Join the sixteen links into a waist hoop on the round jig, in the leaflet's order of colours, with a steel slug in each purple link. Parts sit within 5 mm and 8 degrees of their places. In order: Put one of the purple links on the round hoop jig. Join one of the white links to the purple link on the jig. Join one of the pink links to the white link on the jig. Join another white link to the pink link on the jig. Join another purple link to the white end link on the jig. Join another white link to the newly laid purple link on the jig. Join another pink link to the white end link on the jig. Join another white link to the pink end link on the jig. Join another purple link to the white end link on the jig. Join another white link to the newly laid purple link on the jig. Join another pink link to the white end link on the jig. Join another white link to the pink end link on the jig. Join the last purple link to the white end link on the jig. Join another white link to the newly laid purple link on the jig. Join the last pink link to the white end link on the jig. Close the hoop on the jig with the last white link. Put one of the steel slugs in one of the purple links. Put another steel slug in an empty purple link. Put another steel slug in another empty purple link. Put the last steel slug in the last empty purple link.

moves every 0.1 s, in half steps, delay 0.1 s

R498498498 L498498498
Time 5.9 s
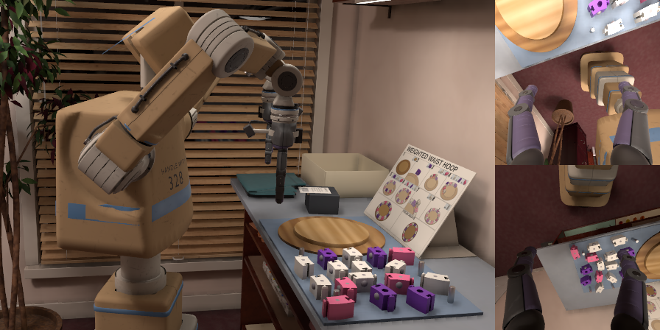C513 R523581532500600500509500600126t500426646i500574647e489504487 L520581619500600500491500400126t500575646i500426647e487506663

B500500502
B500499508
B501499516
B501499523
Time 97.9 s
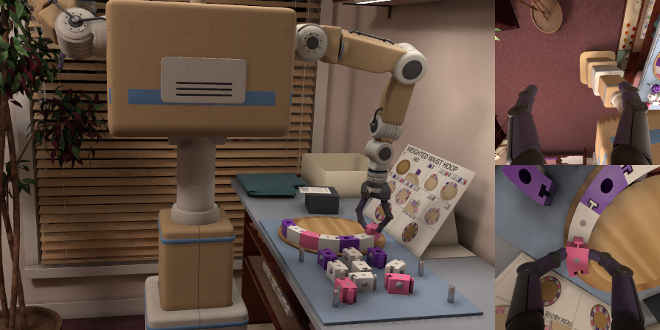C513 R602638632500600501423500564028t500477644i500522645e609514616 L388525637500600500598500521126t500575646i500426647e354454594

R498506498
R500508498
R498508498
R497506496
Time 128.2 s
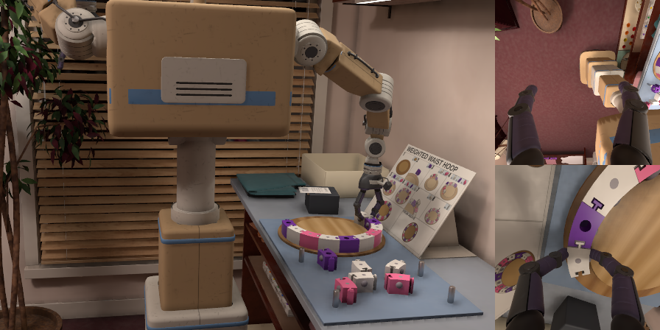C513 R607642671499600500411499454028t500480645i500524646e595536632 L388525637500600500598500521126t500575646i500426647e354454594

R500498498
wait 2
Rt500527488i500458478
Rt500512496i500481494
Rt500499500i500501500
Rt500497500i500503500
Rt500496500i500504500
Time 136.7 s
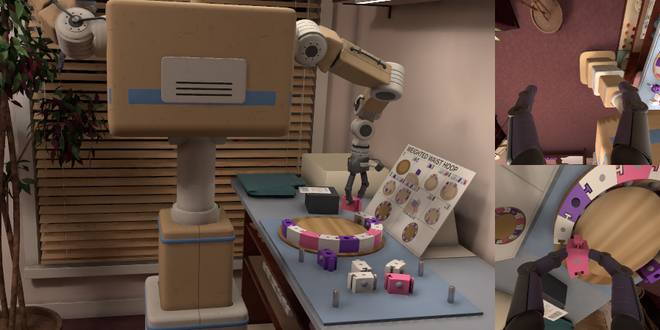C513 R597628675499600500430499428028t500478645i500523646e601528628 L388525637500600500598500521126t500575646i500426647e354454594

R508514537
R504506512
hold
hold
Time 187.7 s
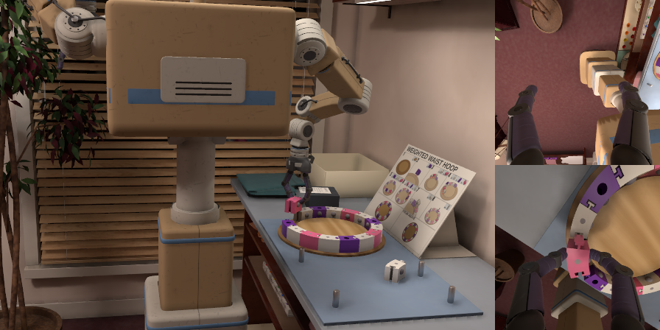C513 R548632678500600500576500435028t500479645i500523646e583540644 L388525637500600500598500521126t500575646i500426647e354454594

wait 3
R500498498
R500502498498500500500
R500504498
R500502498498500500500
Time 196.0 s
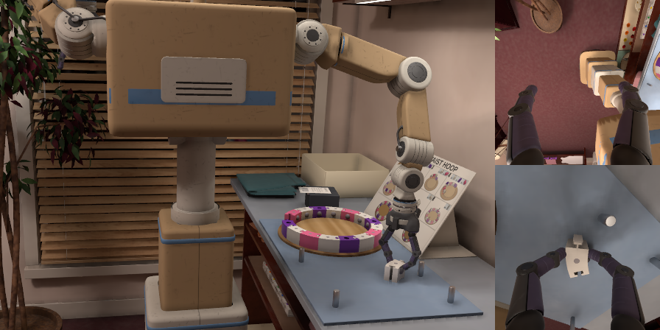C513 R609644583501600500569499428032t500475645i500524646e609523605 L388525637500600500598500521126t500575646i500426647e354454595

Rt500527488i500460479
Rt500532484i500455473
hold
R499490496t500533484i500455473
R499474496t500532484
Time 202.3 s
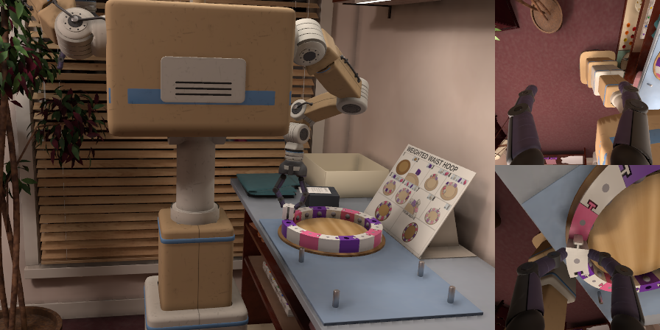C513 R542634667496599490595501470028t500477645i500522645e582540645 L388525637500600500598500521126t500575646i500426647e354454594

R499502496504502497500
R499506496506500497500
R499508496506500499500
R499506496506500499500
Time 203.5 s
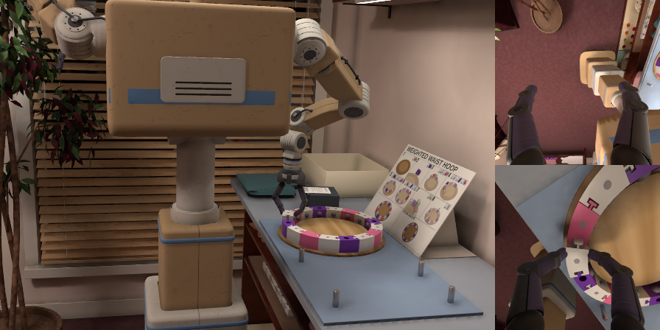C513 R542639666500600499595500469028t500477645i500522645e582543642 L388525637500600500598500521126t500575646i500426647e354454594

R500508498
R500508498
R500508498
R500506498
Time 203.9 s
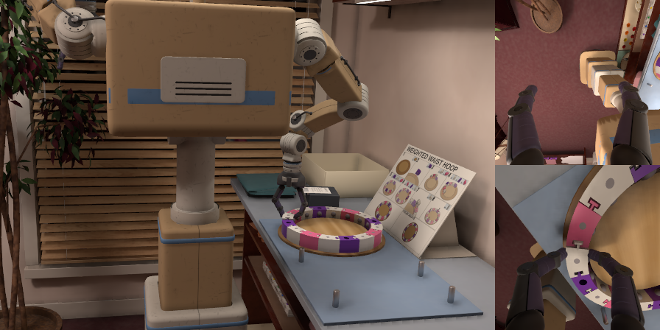C513 R542641666500600499595500469028t500477645i500522645e581544642 L388525637500600500598500521126t500575646i500426647e354454594

hold
hold
R500498498t500527488i500459478
Rt500512496i500481493
Rt500499500i500501500
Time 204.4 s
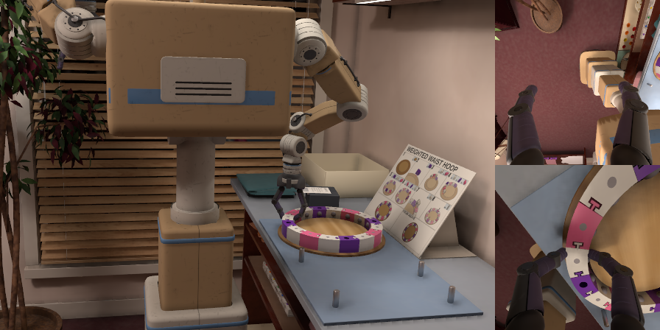C513 R542643666500600499595500469029t500477645i500522645e581545642 L388525637500600500598500521126t500575646i500426647e354454594

Rt500497500i500502500
Rt500497500i500503500
hold
hold
R500484498i500501500
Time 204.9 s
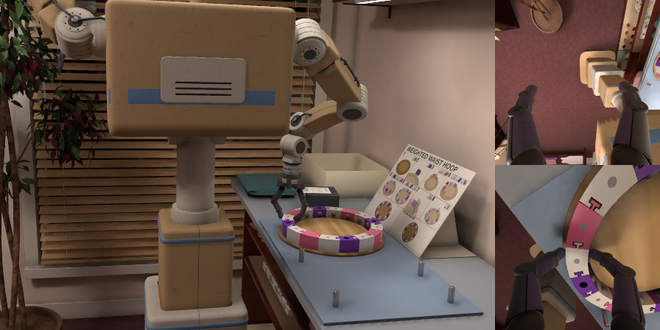C513 R542643666500600499595500469036t500473645i500526646e581545642 L388525637500600500598500521126t500575646i500426647e354454594

R500468498t500499501i500502501
R500450490500506498500t500498501i500502501
R501436480500514498500t500502501i500498501
R504450459500532500500t500504500i500496500
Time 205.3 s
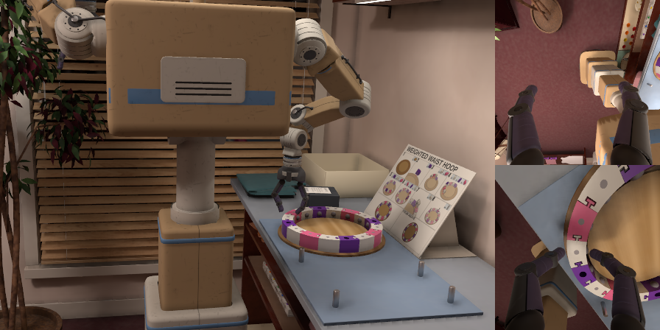C513 R542635665501600500594499466039t500472646i500527646e583542642 L388525637500600500598500521126t500575646i500426647e354454594

R504474435500552500500t500505500i500495500
R505488414498566500500i500496499
R505496404498574500500t500510497i500485495e527498467
R507498400500578500500t500503499i500496499
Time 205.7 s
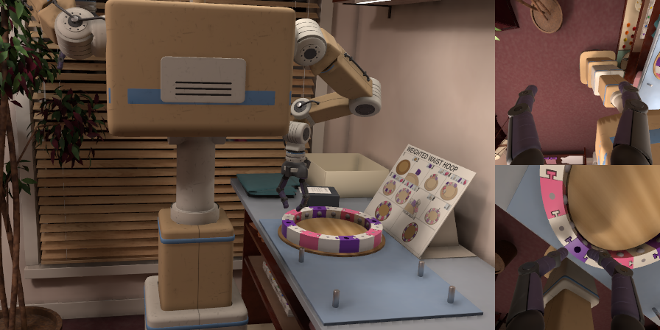C513 R543630650500600500573500432028t500477646i500522646e589540637 L388525637500600500598500521126t500575646i500426647e354454594

R507498400500578500500t500508498i500488497
R507498400500578500500t500496502i500506503
R507500402500578502500
R505500404500578502500
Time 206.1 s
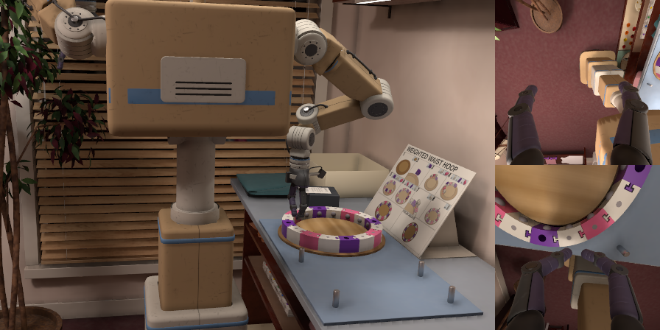C513 R544630629500600500523500403018t500482645i500516645e595540628 L388525637500600500598500521126t500575646i500426647e354454594

R505498402498578500500
R504500406498572500500
R503502413500568502500i500501500
R505512439502550502500
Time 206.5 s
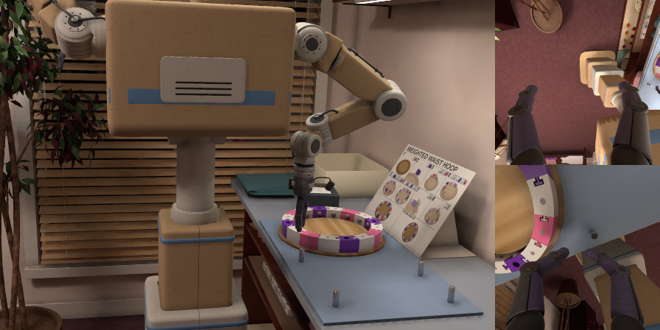C513 R545630609500600500468500405026t500478646i500521647e600539617 L388525637500600500598500521126t500575646i500426647e354454595

R506524461502532500500e510502448
R503522483502516500500e501508467
R501510496
R498502500
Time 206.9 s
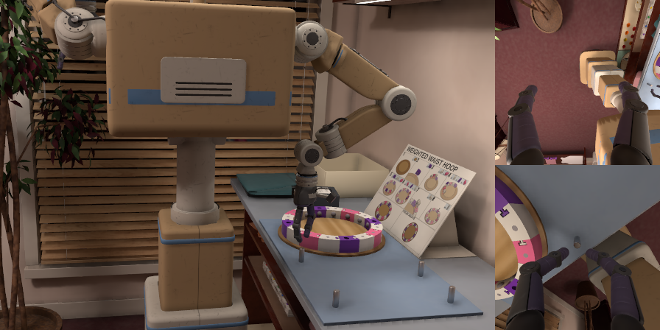C513 R546635601501600500447500415027t500478646i500521647e602539606 L388525636500600500598500521126t500575646i500426647e354454595

hold
hold
hold
R498506498
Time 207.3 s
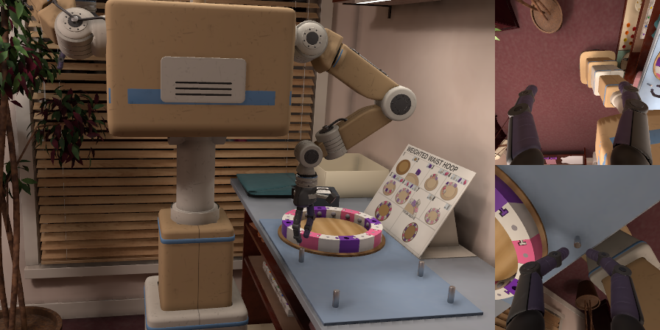C513 R546635601500600500448500415027t500478646i500521647e602539606 L388525637500600500598500521126t500575646i500426647e354454595

R498514500498498502500
R498520500
R500526500
R500526498
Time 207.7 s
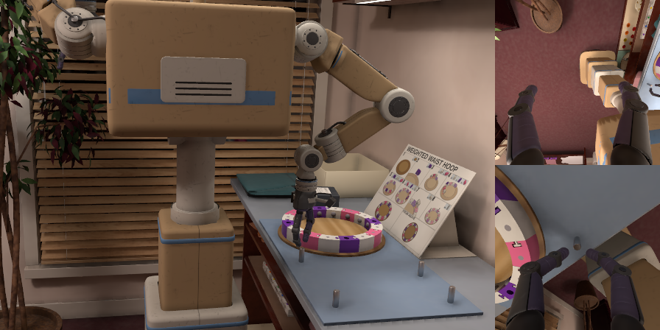C513 R546639601499600499448499414027t500478646i500521647e601541606 L388525637500600500598500521126t500575646i500426647e354454595

R500522498t500501500i500499500
R500516498t500504499i500494498
Rt500503500i500496500
R500500498t500505498i500493498
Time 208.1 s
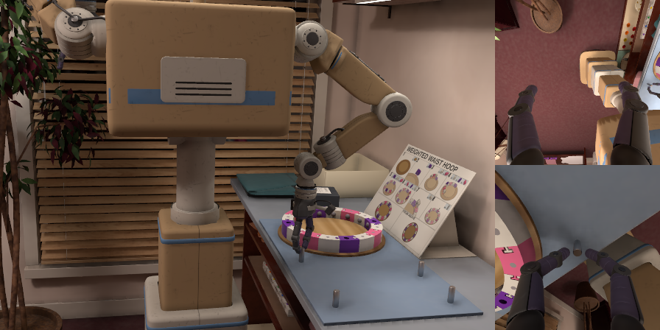C513 R546643601499600499448499414022t500481646i500519646e600543605 L388525637500600500598500521126t500575646i500426647e354454595

Rt500504501i500497501
Rt500504501i500497501
Rt500503501i500497501
Rt500505500i500495500
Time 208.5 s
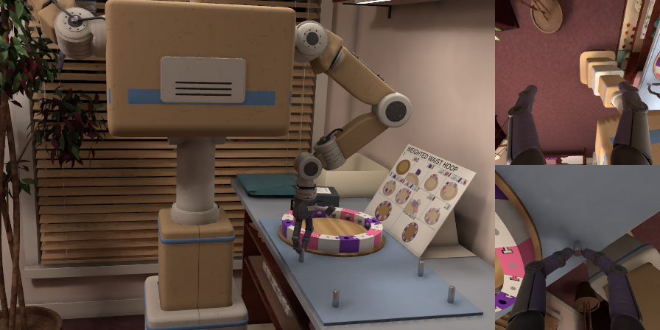C513 R546644601499600499448499414014t500485646i500515647e600544605 L388525637500600500598500521126t500575646i500426647e354454595

Rt500503499i500496499
Rt500507497i500490496
Rt500511495i500484493
Rt500512495i500482492
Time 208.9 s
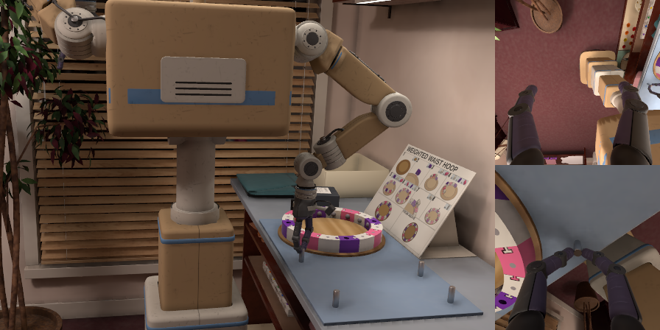C513 R546644601499600499448499414011t500487646i500514647e600544605 L388525637500600500598500521126t500575646i500426647e354454595

Rt500513495i500481492
hold
Rt500513494i500481491
hold
Ri500480491
R500496498
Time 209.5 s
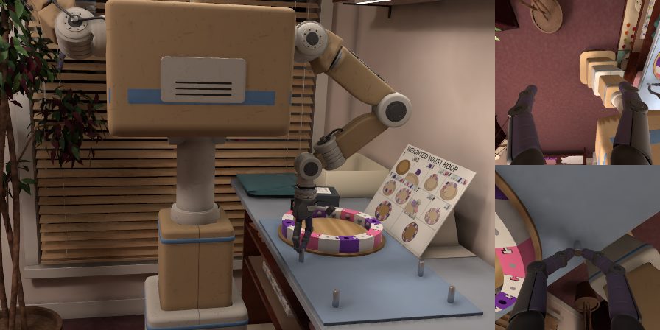C513 R546644601499600499448499414009t500488646i500513647e600544605 L388525637500600500598500521126t500575646i500426647e354454595

R500484498
R500468498
R500444498
R498428500
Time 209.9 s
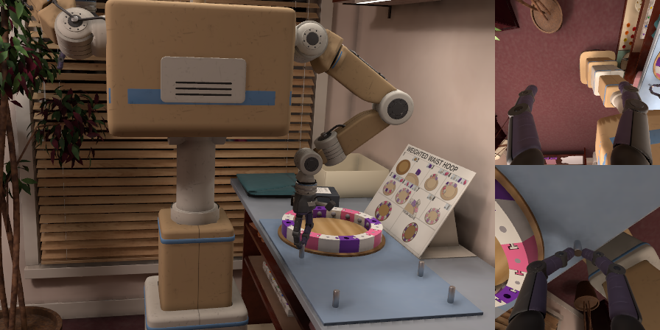C513 R546639601499600499448499414009t500488646i500513647e601542605 L388525637500600500598500521126t500575646i500426647e354454595

R493436519e505480544
R490456542498500500500e482506569
R493478572e465524576
R496492596e461524575
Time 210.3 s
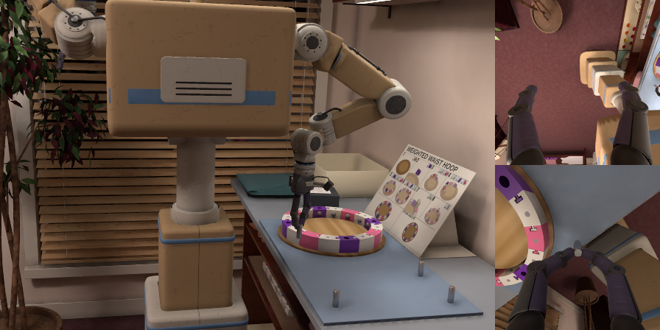C513 R544627608498600500449499414009t500488646i500513647e601538614 L388525637500600500598500521126t500575646i500426647e354454595

R495500610e458516571
R491500613e462504569
R487498615e464494568
R486500609e465488564
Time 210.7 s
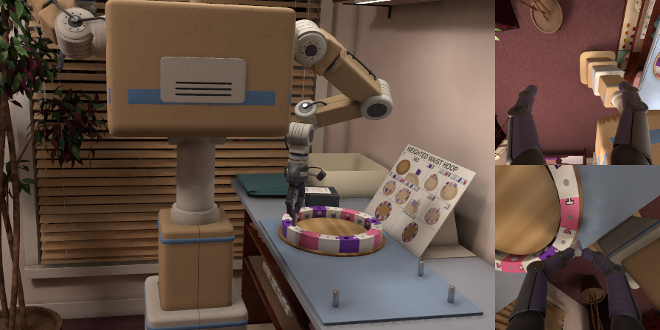C513 R542627632499600499448498414009t500488646i500513647e594541628 L388525637500600500598500521126t500575646i500426647e354454594

R489508585e469496545
R493516558e476504526
R496512529
R498506510
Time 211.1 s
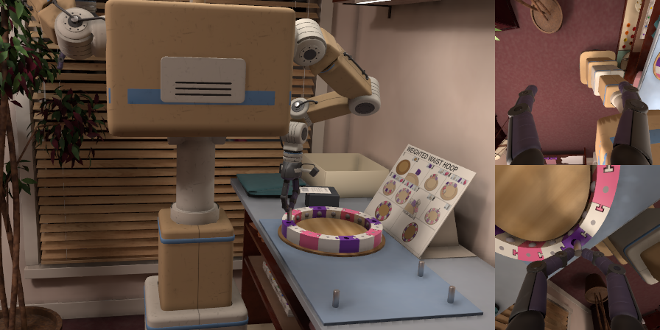C513 R540630649499600498448498414009t500488646i500513647e589539638 L388525637500600500598500521126t500575646i500426647e354454594

hold
hold
hold
hold
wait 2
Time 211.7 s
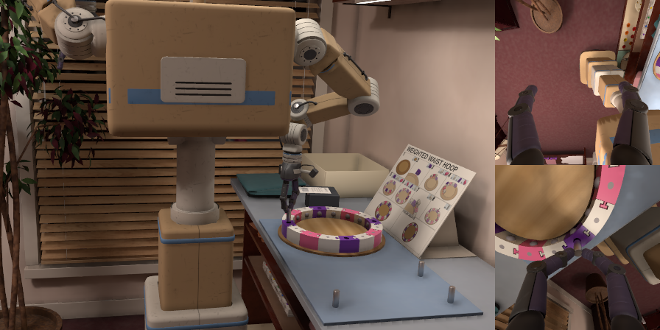C513 R540630650499600499448498414009t500488646i500513647e588540638 L388525637500600500598500521126t500575646i500426647e354454594

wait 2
R500498498498500498500
R502502498
R502506500496500501500
R502508498
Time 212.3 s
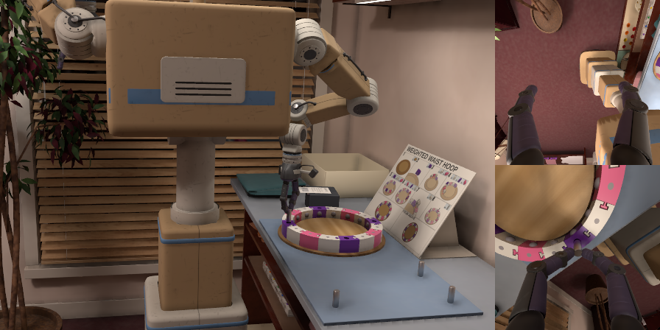C513 R540631650500600497448497414009t500488646i500513647e587540639 L388525637500600500598500521126t500575646i500426647e354454594

R500508498
R500508498
R500508498
R500508498
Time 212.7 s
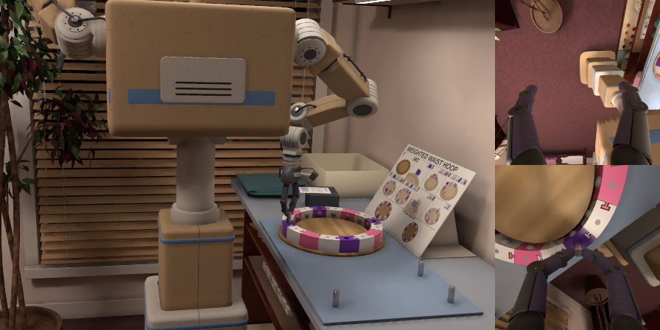C513 R540633650499600496448496415009t500488646i500513647e587541639 L388525637500600500598500521126t500575646i500426647e354454594

R500508498
R500508498
R499508496
R500508498
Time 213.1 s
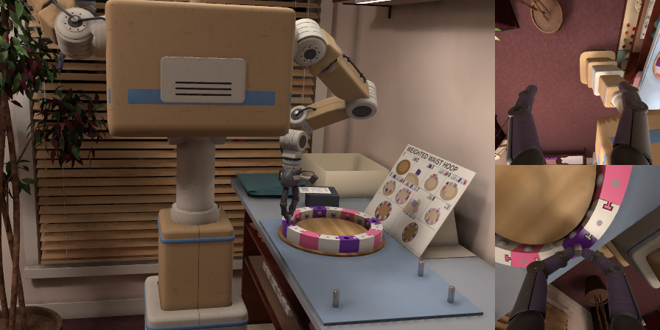C513 R540636650499600496448496414009t500488646i500513647e586542638 L388525637500600500598500521126t500575646i500426647e354454594

R500508498
R502508498
R500506498
R500502498
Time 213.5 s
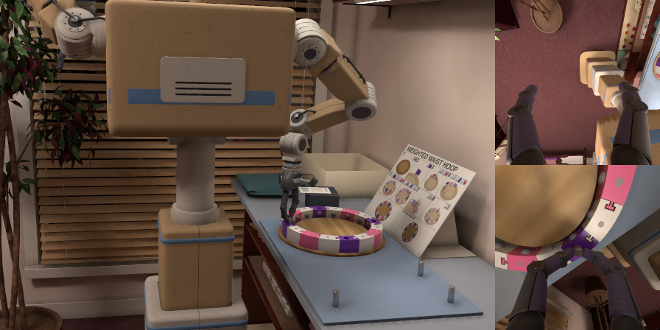C513 R540638650499600496448496414009t500488646i500513647e586543638 L388525637500600500598500521126t500575646i500426647e354454594

hold
hold
Rt500510496i500482492
Rt500504498i500492497
Rt500499500i500501500
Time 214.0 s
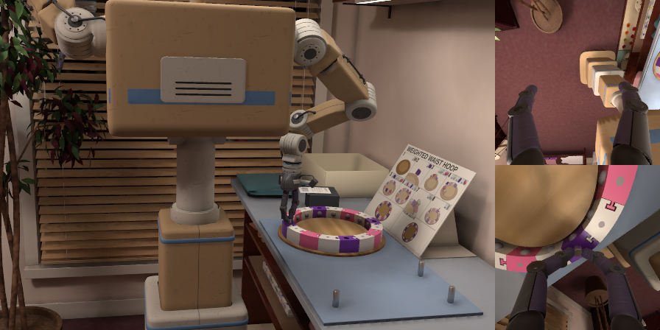C513 R540639650499600496448496414009t500488646i500513647e586543637 L388525637500600500598500521126t500575646i500426647e354454594

Rt500498500i500503500
Rt500497500i500504500
hold
Rt500498500
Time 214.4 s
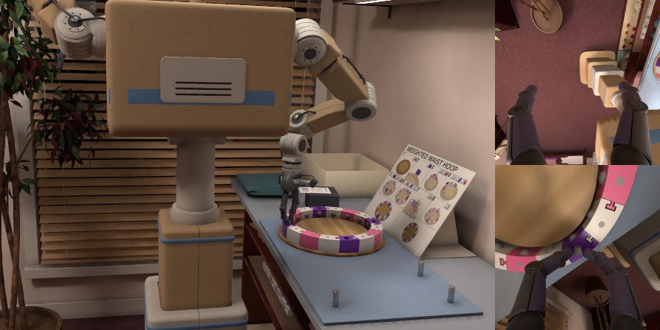C513 R540639650499600496448496414017t500484646i500517647e586543637 L388525637500600500598500521126t500575646i500426647e354454594

Rt500498500
Rt500496500i500502500
R499486496t500495500i500504500
R499472494502500500500
R504462475502504500500
R510456448500510500500
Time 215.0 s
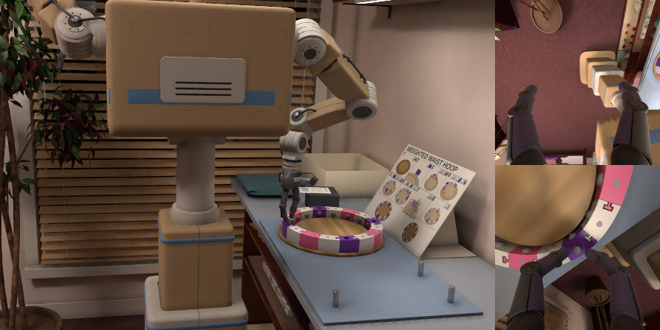C513 R540636649499600497448497415026t500478646i500520647e587542638 L388525637500600500598500521126t500575646i500426647e354454594

R516470419500514500500
R518488396500518500500
R520496382500522500500
R520498380500524500500
